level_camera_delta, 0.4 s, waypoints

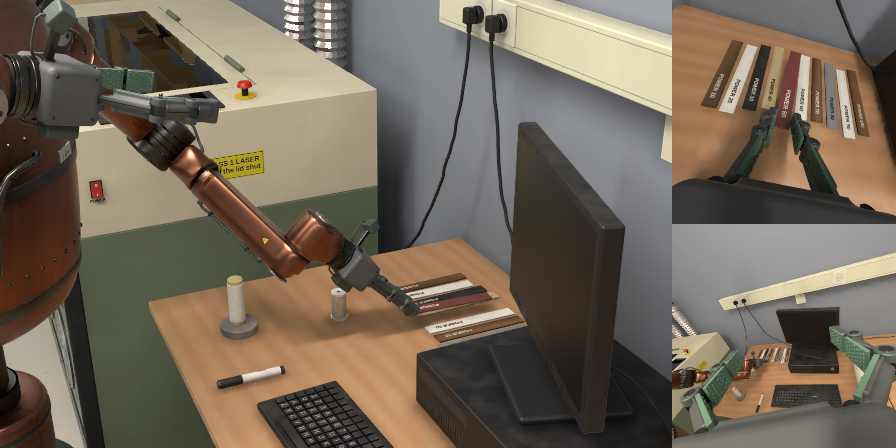R -184 313 1067, 76 25 60, 61 2 -79, 138. L 116 940 1701, 68 70 23, 32 0 -95, 26. Camera 994, -1 41 91, 100 3 0

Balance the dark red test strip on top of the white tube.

R499500500 L368403489500499500487
